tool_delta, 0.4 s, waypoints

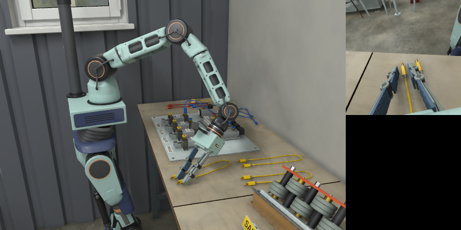R 23 580 992, -60 71 -38, -54 0 84, 28. Base. Camera 1454, -1 33 94, 100 3 0

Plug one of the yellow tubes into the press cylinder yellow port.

R500500500499500499472
